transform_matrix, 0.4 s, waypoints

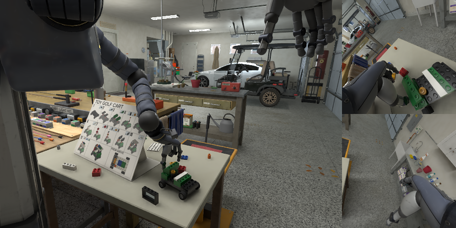R 442 -316 484, 0 0 -100, 100 0 0, 96, tips 15 -12 123, 21 106 124, 4 106 125, -13 107 122, -28 104 102. L 384 76 65, 0 1 -100, -92 -40 0, 49, tips 15 -3 124, 15 -90 125, 7 -44 74, -10 -41 65, -21 -40 59. Base. Camera 83 -595 458, 39 89 -25, 92 -40 1
right matrix: 0.000 1.000 -0.001 0.442 1.000 0.000 0.000 -0.316 0.000 -0.001 -1.000 0.484; gripper: 0.096; thumb: 0.015 -0.012 0.123; index: 0.021 0.106 0.124; middle: 0.004 0.106 0.125; ring: -0.013 0.107 0.122; little: -0.028 0.104 0.102
left matrix: 0.397 -0.918 0.001 0.384 -0.918 -0.397 0.008 0.076 -0.007 -0.004 -1.000 0.065; gripper: 0.049; thumb: 0.015 -0.003 0.124; index: 0.015 -0.090 0.125; middle: 0.007 -0.044 0.074; ring: -0.010 -0.041 0.065; little: -0.021 -0.040 0.059
base: 0.000 0.000 0.000

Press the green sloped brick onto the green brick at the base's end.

right matrix: 0.000 1.000 0.000 0.442 1.000 0.000 0.001 -0.316 0.001 0.000 -1.000 0.484
left matrix: 0.397 -0.918 0.003 0.387 -0.918 -0.397 0.007 0.076 -0.005 -0.005 -1.000 0.090; little: -0.022 -0.040 0.058
